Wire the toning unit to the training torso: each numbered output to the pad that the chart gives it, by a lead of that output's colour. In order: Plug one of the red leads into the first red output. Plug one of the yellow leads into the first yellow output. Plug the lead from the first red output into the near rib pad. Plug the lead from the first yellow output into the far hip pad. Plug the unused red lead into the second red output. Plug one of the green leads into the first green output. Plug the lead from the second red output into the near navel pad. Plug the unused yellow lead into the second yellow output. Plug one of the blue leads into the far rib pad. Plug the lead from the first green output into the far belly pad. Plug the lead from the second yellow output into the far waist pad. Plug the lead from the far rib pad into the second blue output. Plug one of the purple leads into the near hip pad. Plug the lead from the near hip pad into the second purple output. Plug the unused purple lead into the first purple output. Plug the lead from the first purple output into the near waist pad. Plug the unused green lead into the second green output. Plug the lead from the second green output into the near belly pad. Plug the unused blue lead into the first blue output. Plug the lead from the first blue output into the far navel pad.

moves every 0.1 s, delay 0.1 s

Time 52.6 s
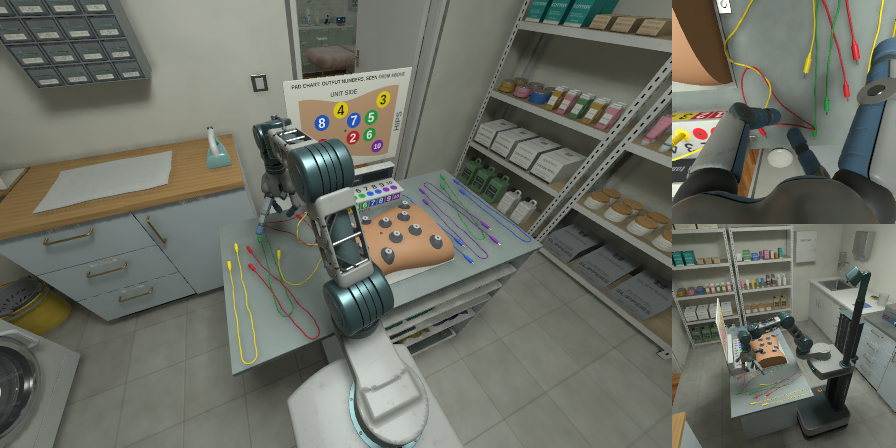C545 R452639400498600494407500536019t500481658i624500638m500519657r376500638e492561345

R492521496485493506500
R501515500490499504500
R505508501495501502500
hold
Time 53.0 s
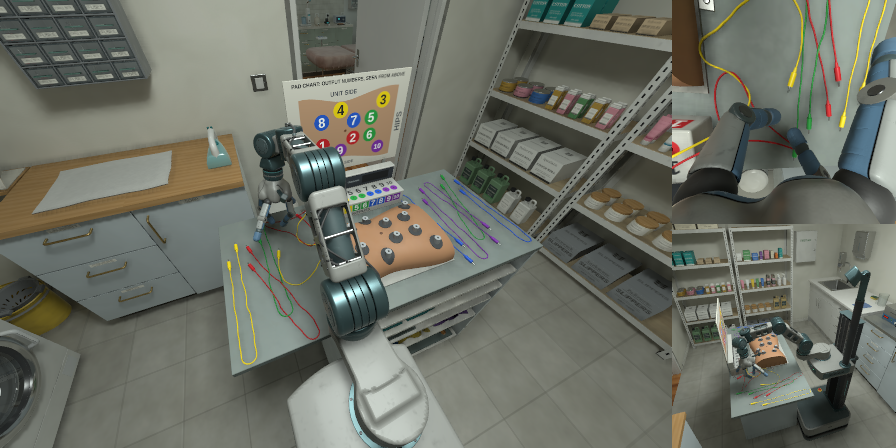C545 R450646398494598479405500530019t500481658i624500638m500519657r376500638e490570356

hold
hold
hold
R504515502
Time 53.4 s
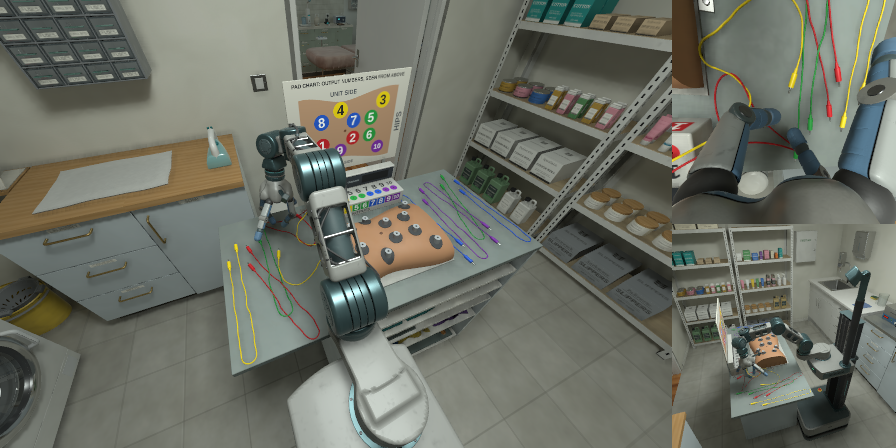C545 R450646399493597479405500530019t500481658i624500638m500519657r376500638e491570356

R507529504
R510529506500500500500
R509521505
R507514504
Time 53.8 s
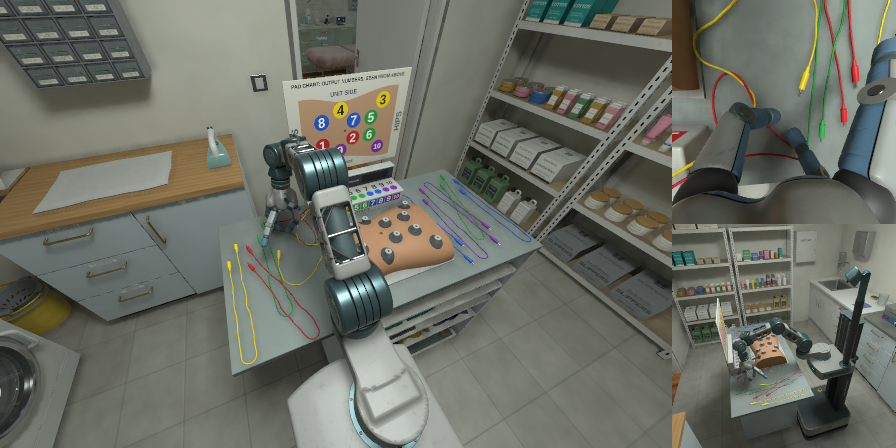C545 R454657400493597478405500530019t500481658i624500638m500519657r376500638e492571357

R506510503
R506509504
R506508504
R505509503
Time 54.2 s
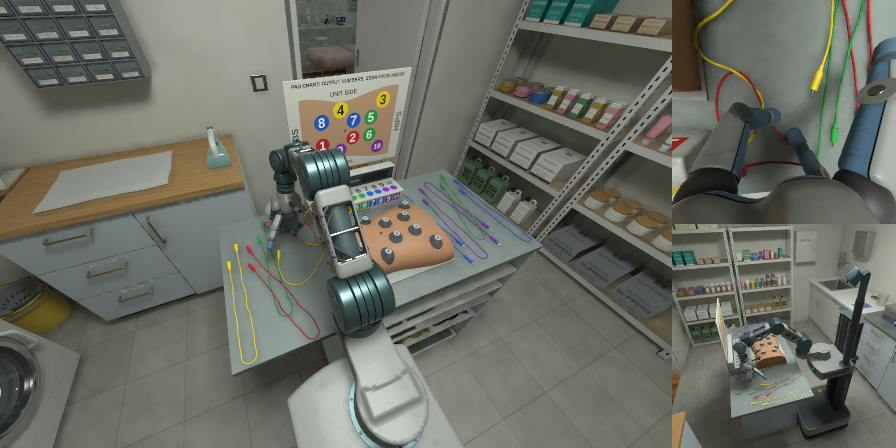C545 R456661402493597478405500530019t500481658i624500638m500519657r376500638e493572359

R504509502
R499508499
R494505496
R489502494
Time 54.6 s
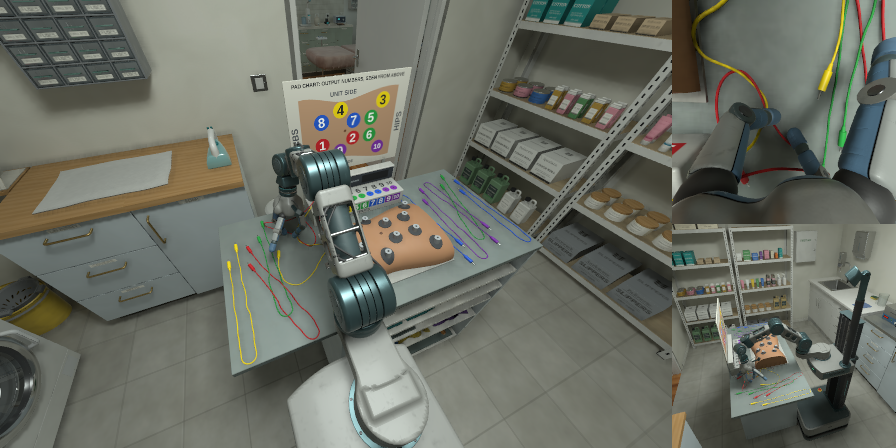C545 R456664402493597478405500530019t500481658i624500638m500519657r376500638e492573359

R487500493
R486500492
R485500492
R485500492
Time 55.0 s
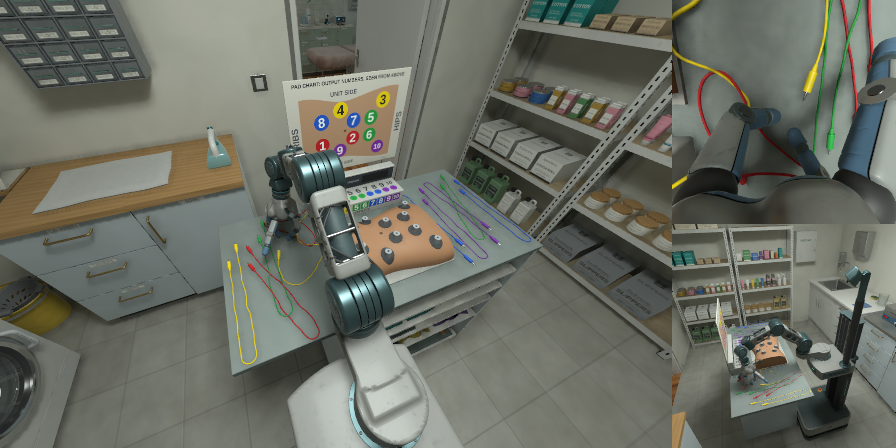C545 R450665399493597478405500531019t500481658i624500638m500519657r376500638e489572357

R486500492
R488497493
R491493495
R497484498
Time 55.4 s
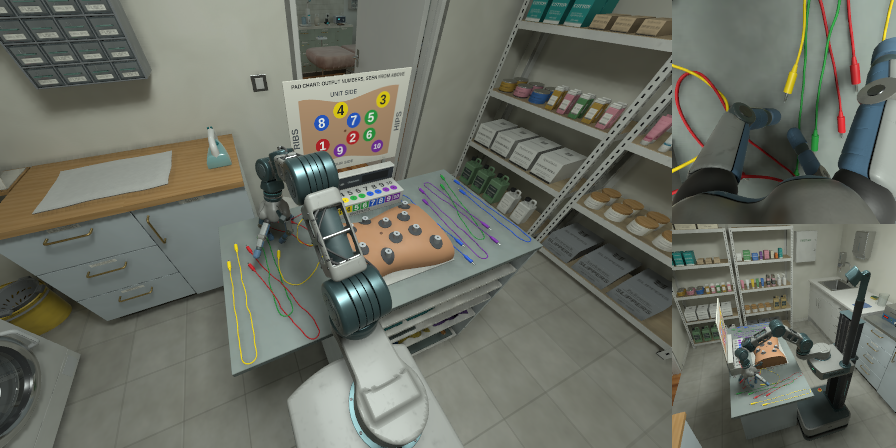C545 R445663396493597478405500531019t500481658i624500638m500519657r376500638e486572356

R503478501
R504484502
hold
hold
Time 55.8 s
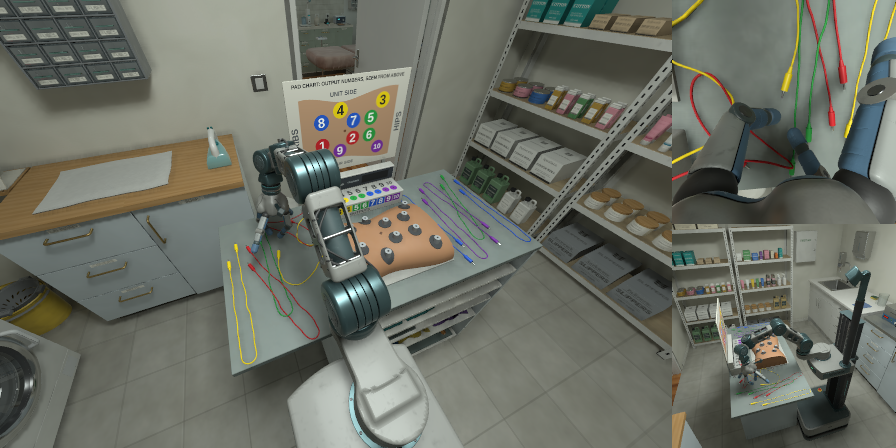C545 R446657396493597478405500531019t500481658i624500638m500519657r376500638e487570355

R500500500
R500497500501500500500
R498485499510500497500
R499471499518503494500
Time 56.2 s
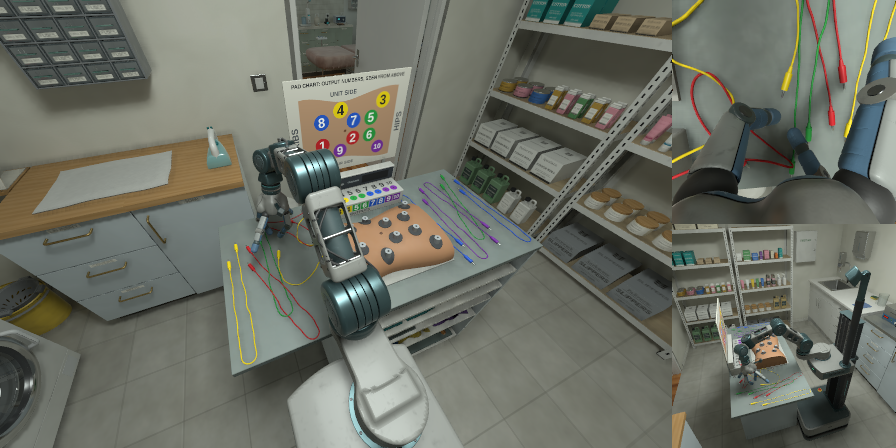C545 R445655396494598484405500531019t500481658i624500638m500519657r376500638e487567351

R504461504516515494500
R508460514509528495500
R510468521503536497500
R509476520501539499500
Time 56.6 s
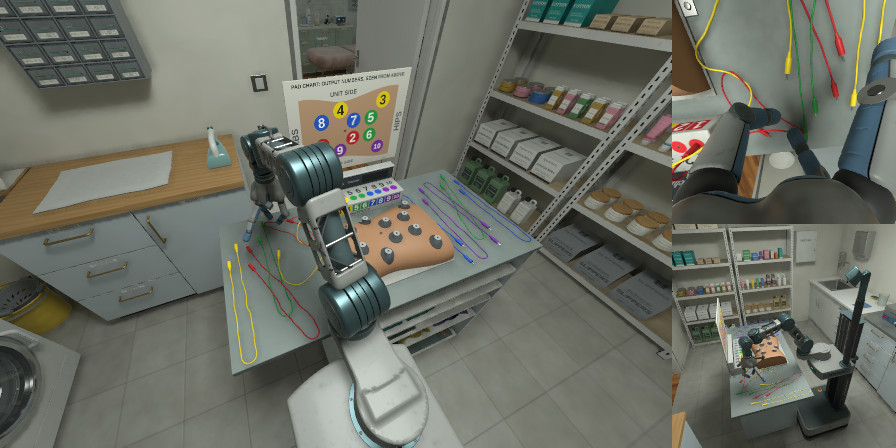C545 R448639401499600500421500562019t500481658i624500638m500519657r376500638e488561342

R509484520500540500500
R510490521500540500500
R510495521500539500500
R509498520500539500500
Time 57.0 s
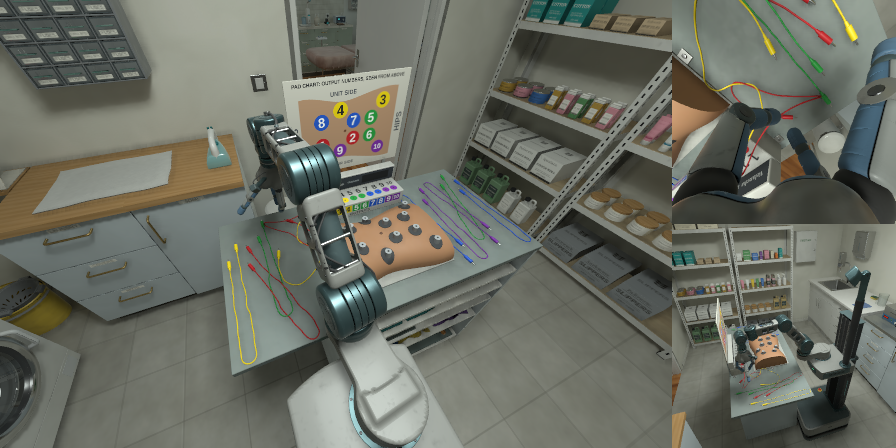C545 R452634410499600500470500595019t500481658i624500638m500519657r376500638e487564347

R509501521500539500500
R510505521500539500500
R509514519500536500500
R507524516500531500500
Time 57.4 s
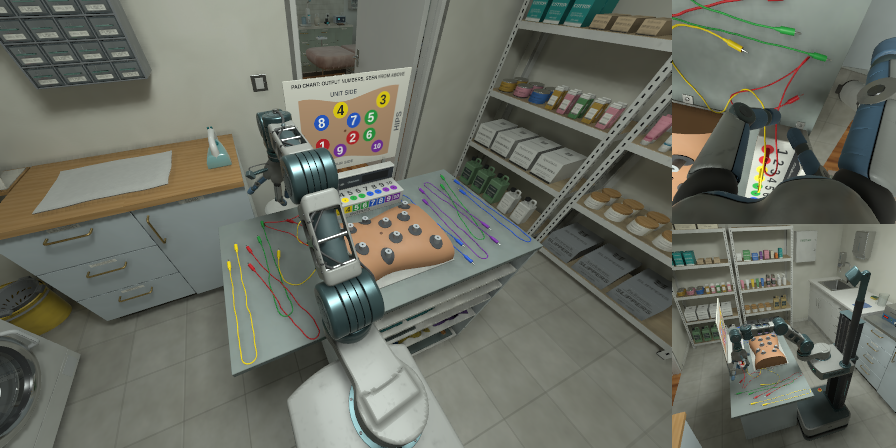C545 R456637419500600500526500597019t500481658i624500638m500519657r376500638e486569353

R504531510501519500500
R502532504
R500520500
R500507499
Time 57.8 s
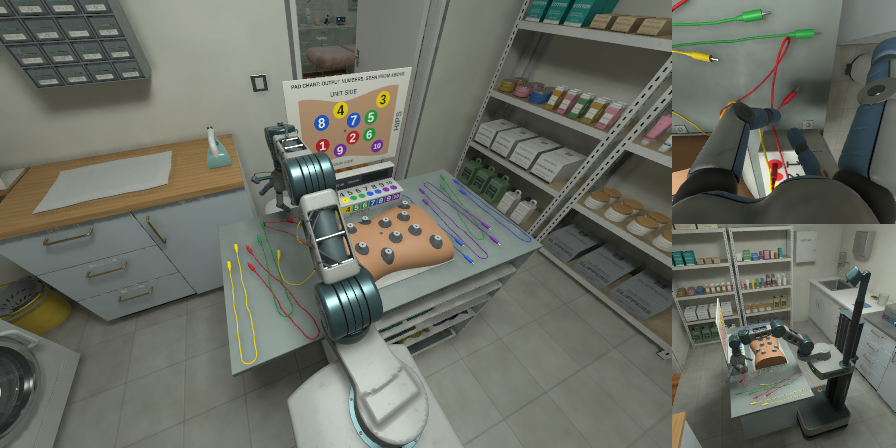C545 R457649422500600501542500591019t500481658i624500638m500519657r376500638e485572356

hold
R500499500500500500500
hold
hold
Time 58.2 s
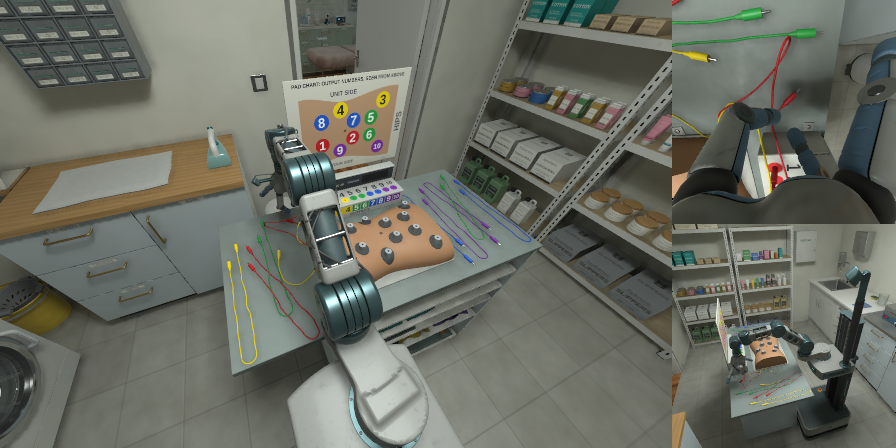C545 R457649421500600501542500591019t500481658i624500638m500519657r376500638e485572355

R499505501
R497511501500499500500
R496515502
R495514502500499500500
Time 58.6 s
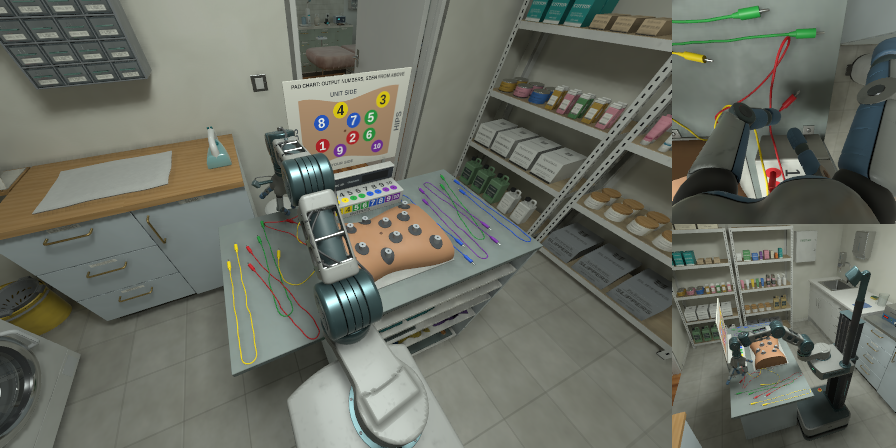C545 R456653422500600501541500591019t500481658i624500638m500519657r376500638e485574356

R496514502499499500500
R496514502500498500500
R497515502
R496514502500499500500
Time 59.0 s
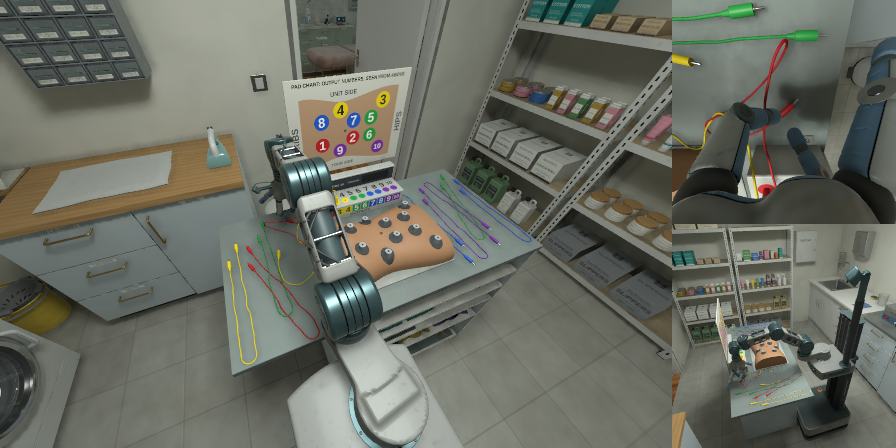C545 R454659423500600500539500592019t500481658i624500638m500519657r376500638e483577358

R497514502
R498514502
R500515500
R500514500
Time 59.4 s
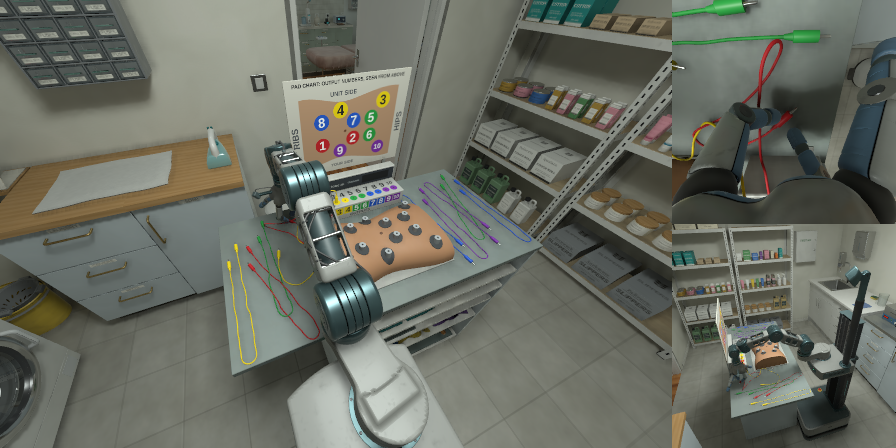C545 R454665423500600500539500592019t500481658i624500638m500519657r376500638e482580360

R500509500
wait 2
Rt500499500
Rt500504500m500496500
hold
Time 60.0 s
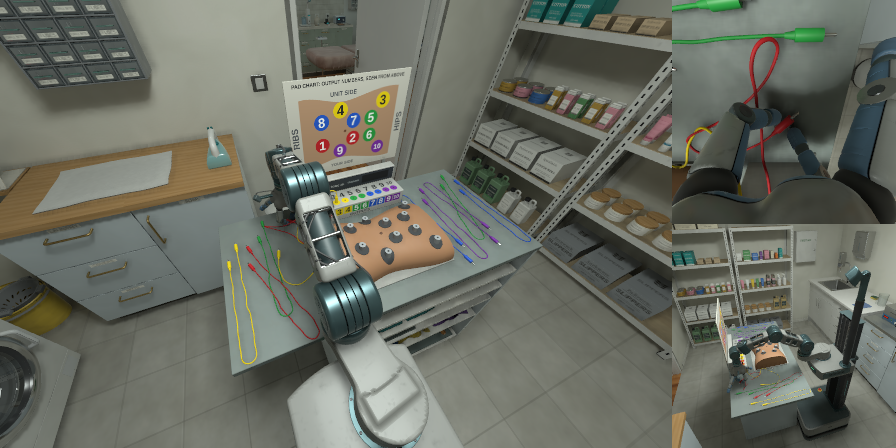C545 R453667423500600500539500592017t500482657i624500638m500519657r376500638e482581361

Rt500504500
Rt500505500m500496500
Rm500496500
Rt500504500m500496500
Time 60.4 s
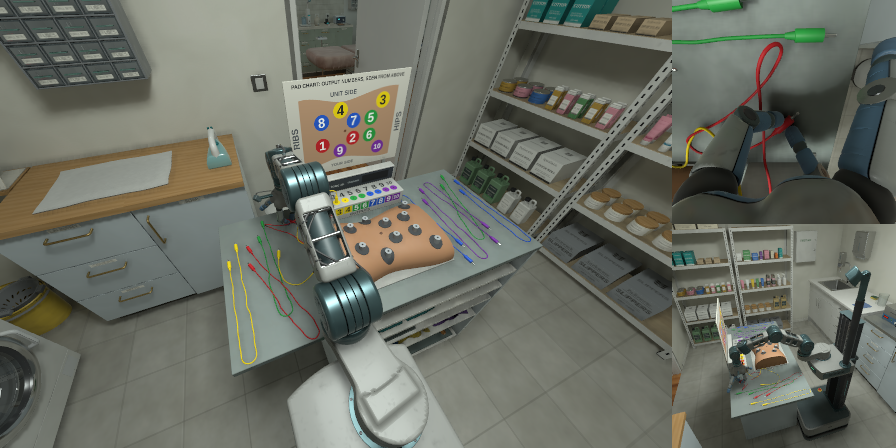C545 R453667423500600500539500592008t500488658i624500638m500515657r376500638e482581361

Rt500502499i499500501m500497499r501500501
Rt500504498i496500504m500495497r504500503
Ri495500505m500494497r505500504
Ri493500506r505500504
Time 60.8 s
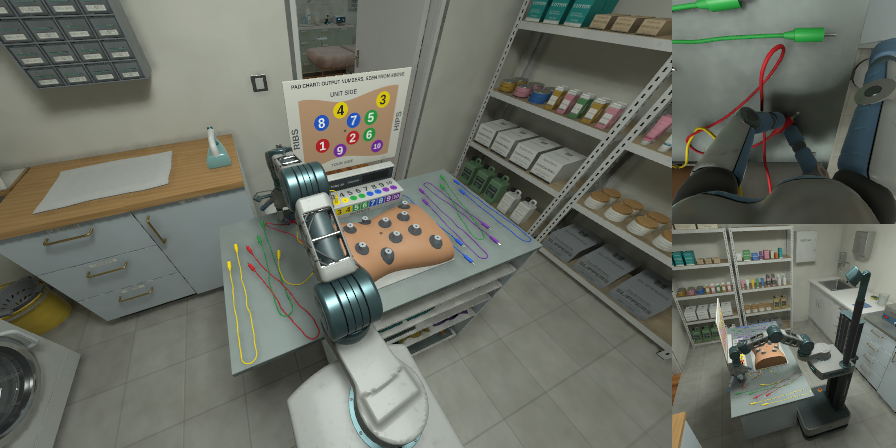C545 R453667423500600500539500592006t500489657i621500641m500514657r379500640e482581361

Ri496500503m500495498r503500503
hold
Ri496500503r504500503
Ri495500504r506500505
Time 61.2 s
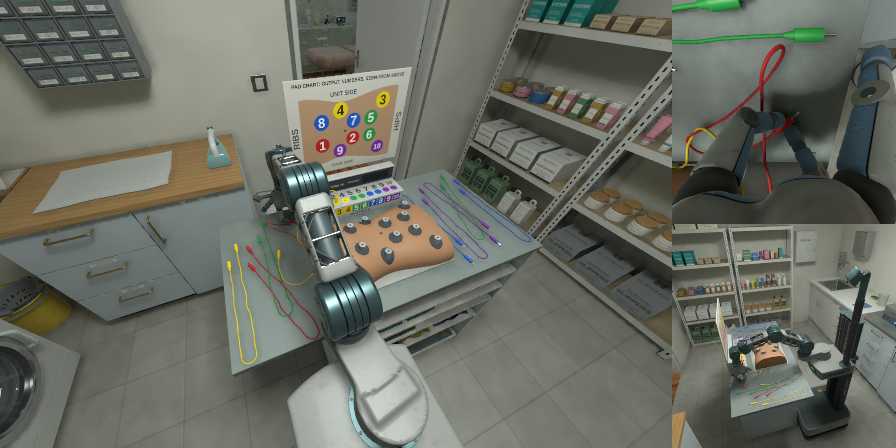C545 R453667423500600500539500592006t500489657i617500644m500514657r382500643e482581361

hold
hold
R501498500
R501493500r500500499
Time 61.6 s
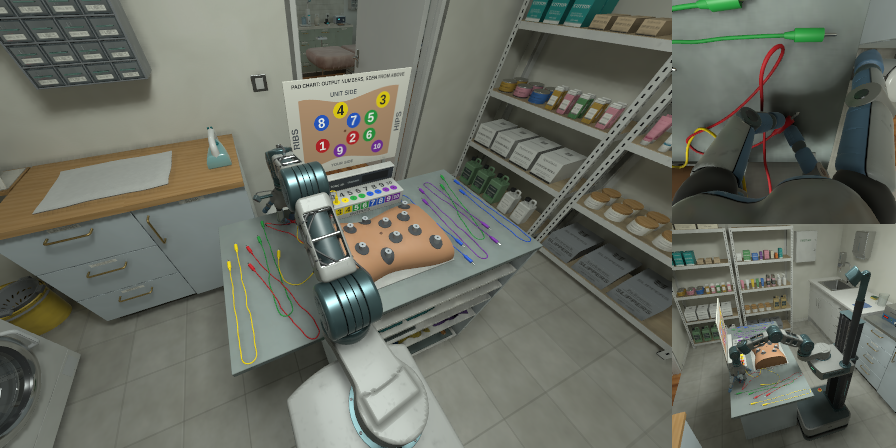C545 R454667423500600500539500592006t500489657i612500648m500514657r387500648e482581360

R500482500
R500471500i501500499r501500500
R500458500
R500449499
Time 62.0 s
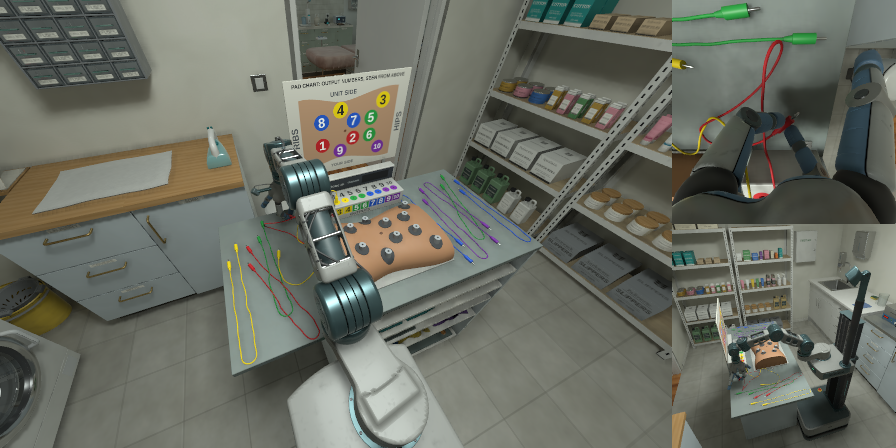C545 R454655423500600500539500592006t500489657i613500647m500514657r388500647e483577358

R497447496i499500501r501500501
R493454489
R484479475499499499500
R476504461499499498500i501500499
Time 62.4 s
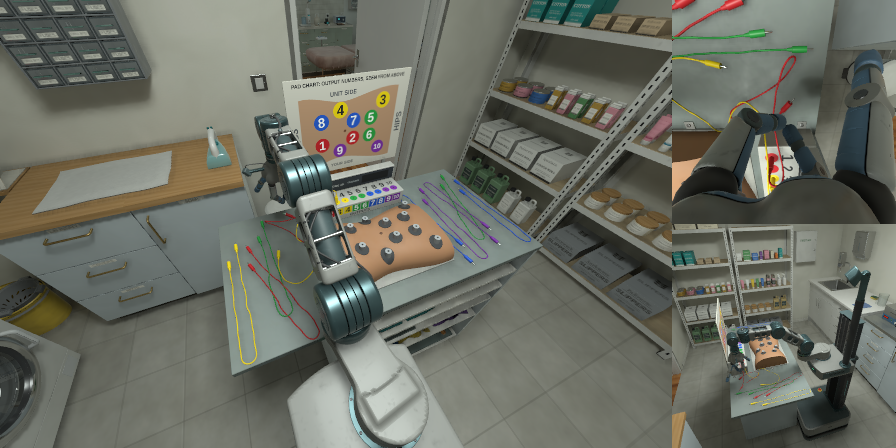C545 R450638418500600500539500592000t500492656i612500648m500510656r389500648e482572353

R473516455499496497500t500502502i512500490m500499502r487500490
R483511471499496498500
Rt500503501m500498501
R501500501t500502499m500499499
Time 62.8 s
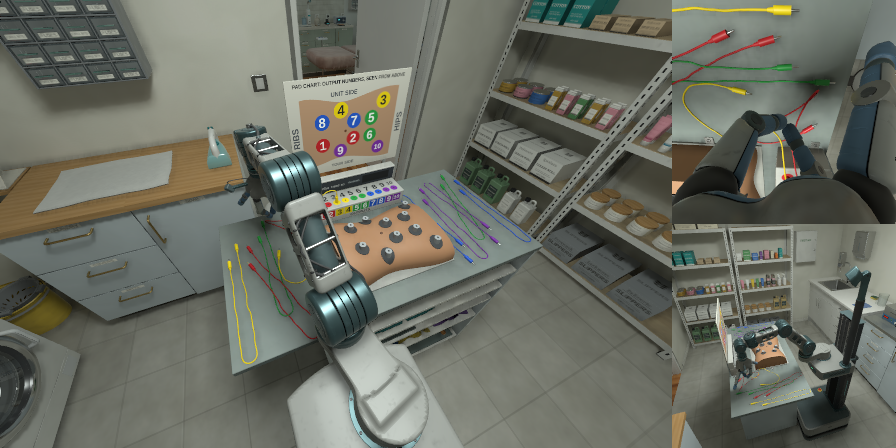C545 R443642406503600499535500594000t500493658i623500639m500510658r377500639e478567345

Rt500505497i498500502m500494497r501500501
Ri495500504r504500503
Rt500503499i495500504
Rt500498500i499500501m500499499r501500501
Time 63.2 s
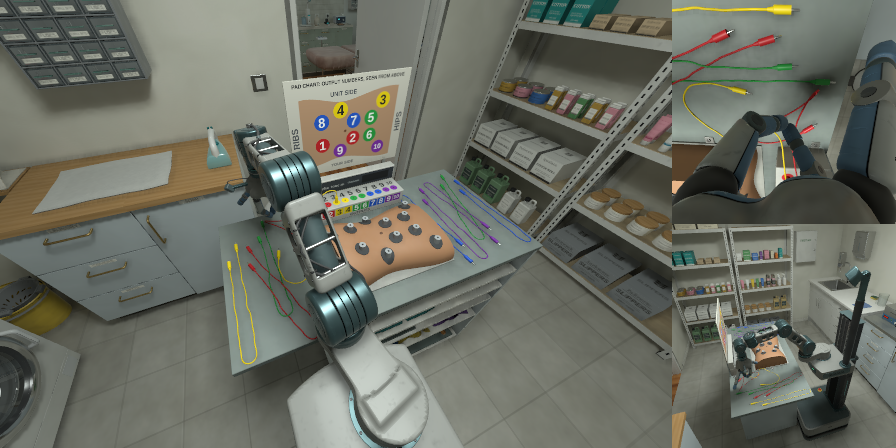C545 R443642406503600499535500594000t500494657i619500642m500509657r380500641e478567345

Rt500491500i503500497m500506500r497500498
Rt500488500i505500496m500510500r496500497
Rt500490500
hold
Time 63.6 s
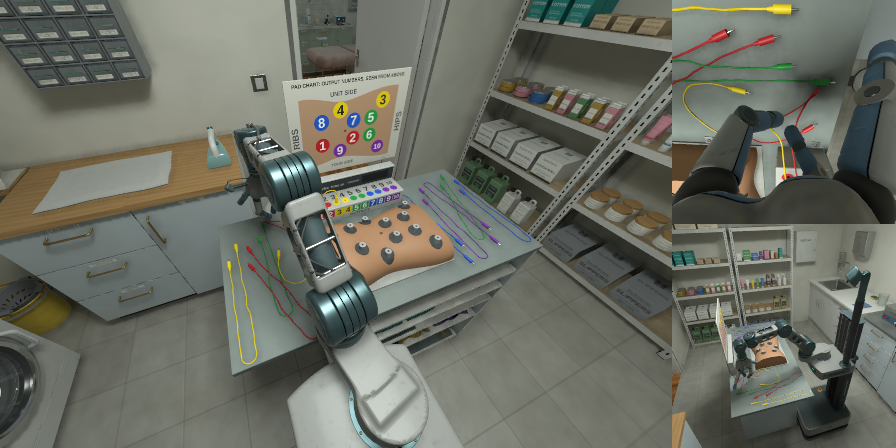C545 R443642406503600499535500594015t500483658i623500639m500517657r377500639e478567345

hold
hold
R504498499500503500500
R514494495500512500500
R526490491500522499500
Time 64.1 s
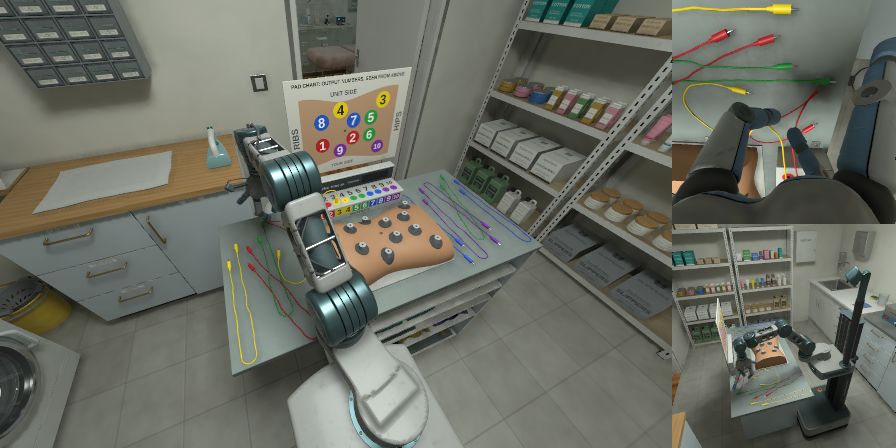C545 R444641405503600499539500592019t500481657i624500638m500519657r376500638e480565344

R536487488498530498500
R541486487496535495500
R541486488491535492500
R536491488487531490500
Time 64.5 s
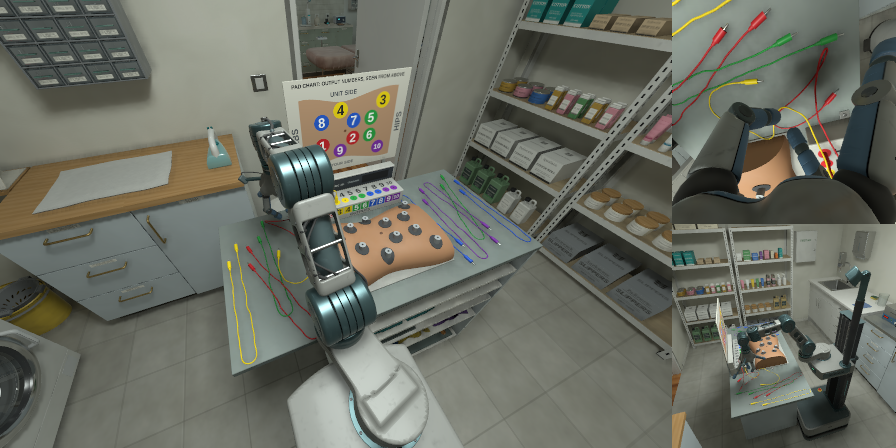C545 R460636400506600493575500566019t500481657i624500638m500519657r376500638e486560341

R528506492487524492500
R518522494491517495500
R508535496495508497500
R502541498
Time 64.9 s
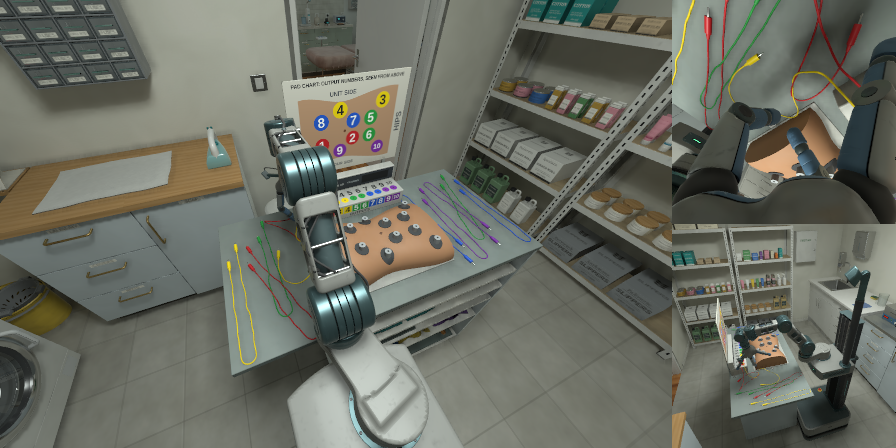C545 R471640397510596475592500538019t500481657i624500638m500519657r376500638e485565346

R501539500
R500530500
R499516499
hold
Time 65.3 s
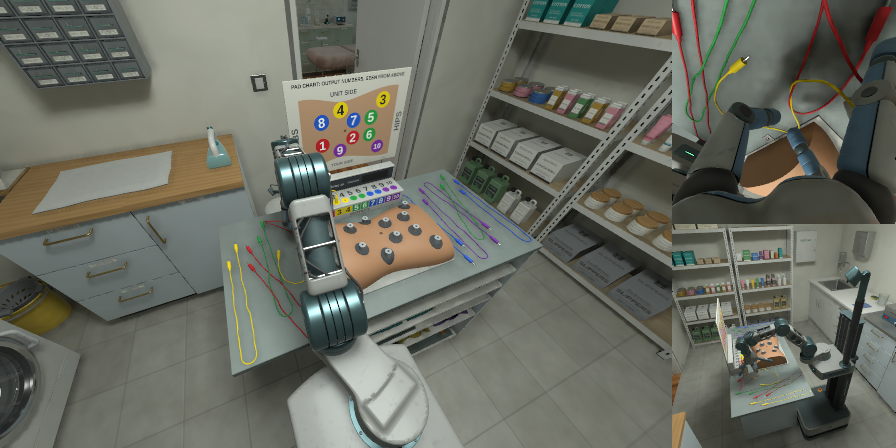C545 R471655396511596474593500538019t500481657i624500638m500519657r376500638e483568348

hold
R500499500
hold
R501501501
R502504504
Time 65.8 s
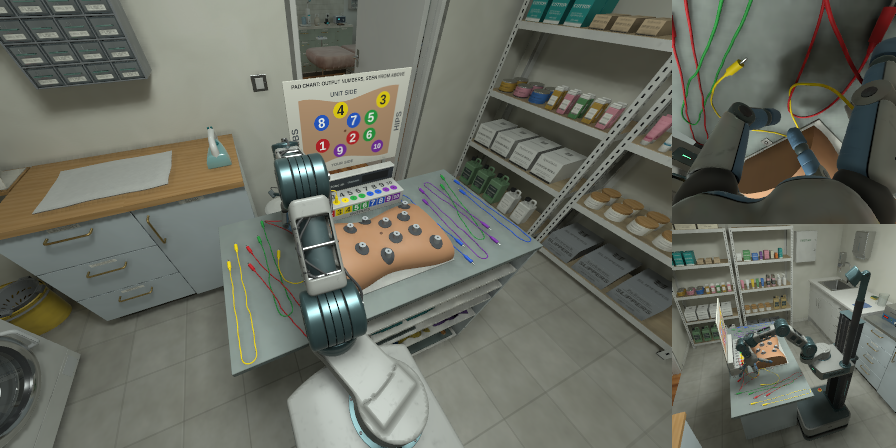C545 R471655396510596475592500538019t500481657i624500638m500519657r376500638e483568348

R503507506
R504508507
R504508507
R503509506
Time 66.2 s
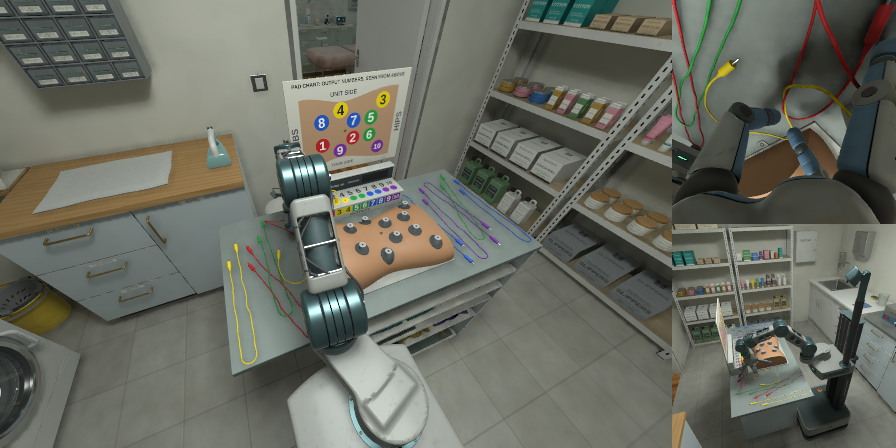C545 R472658399511596474592500538019t500481657i624500638m500519657r376500638e484571351

R502510505
R501509503
R500508499
R497505493
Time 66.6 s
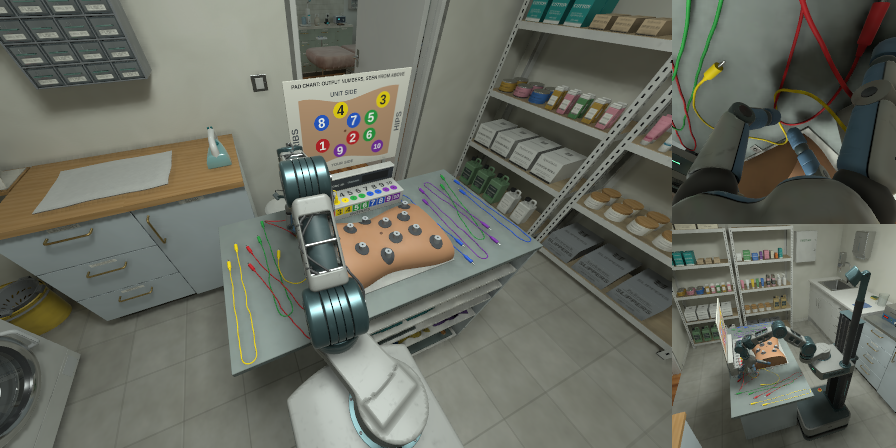C545 R473662401511596474592500538019t500481657i624500638m500519657r376500638e484573353

R494501488
R492500485
R492500486
R492500486
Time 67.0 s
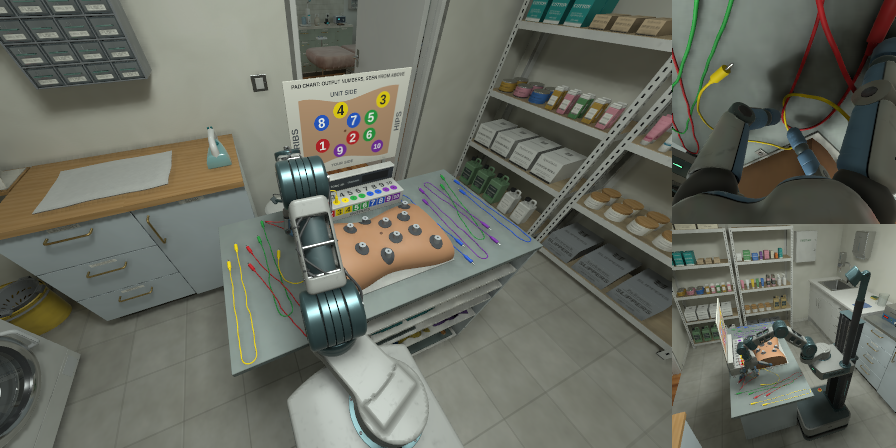C545 R470663396510596475592500538019t500481657i624500638m500519657r376500638e482570349

R493499486
R493499486
R493500486
R492500486i501500499
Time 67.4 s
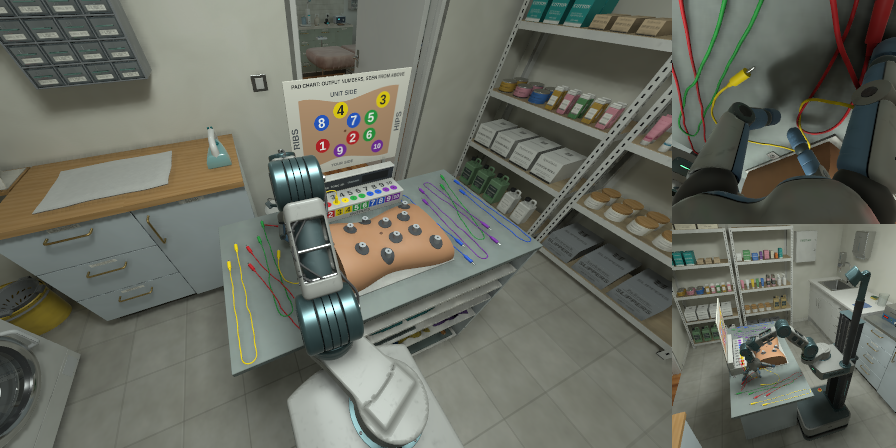C545 R467663390510596475592500538019t500481657i624500638m500519657r376500638e480567344

R492499486
R494497488i501500499
R496492492i499500501
R499482498i499500501
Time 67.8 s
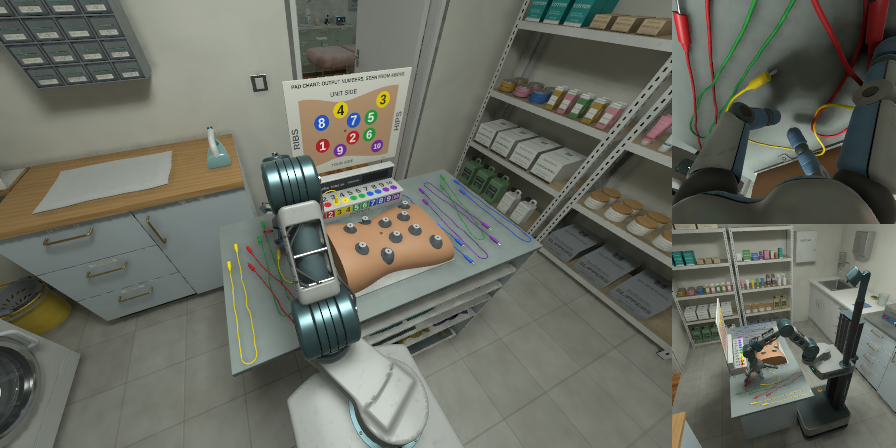C545 R464662384511596475592500538019t500481657i625500637m500519657r376500638e479565340

R501478503
R502486503
hold
hold
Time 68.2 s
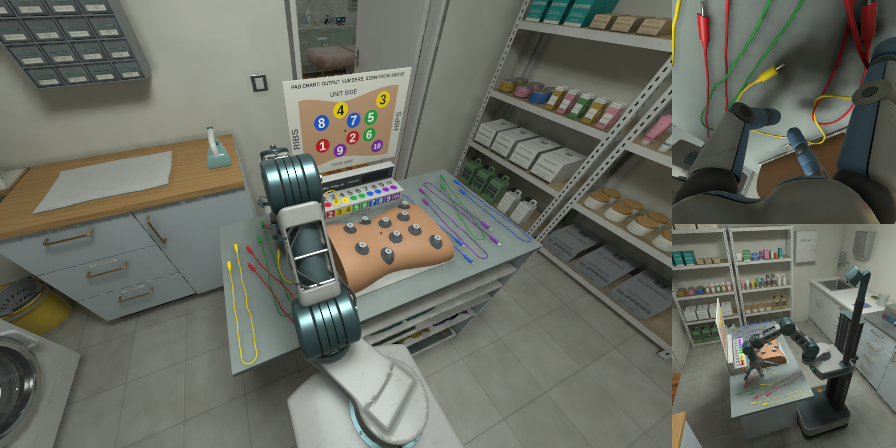C545 R464655385510596475592500538019t500481657i624500638m500519657r376500638e480564339

hold
hold
R501483500
R502469502500497500500
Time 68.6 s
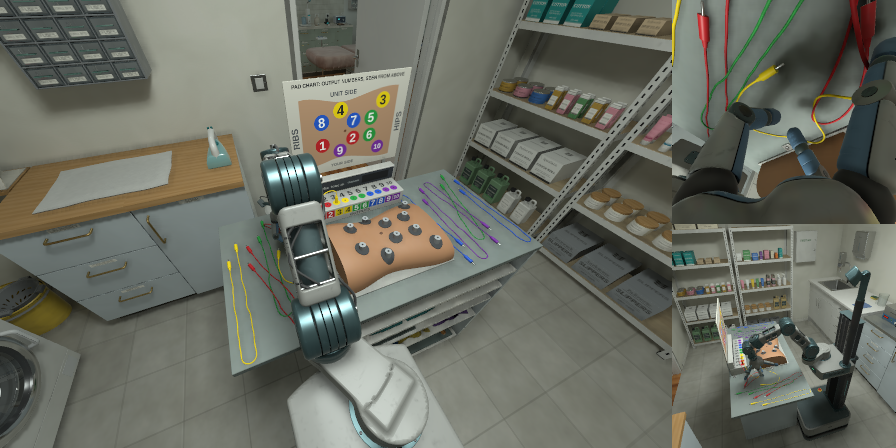C545 R465653385511596474592500538019t500481657i624500638m500519657r376500638e480563338

R506479507500485500500
R509500512500476500500
R506518510500482500500
R503526503
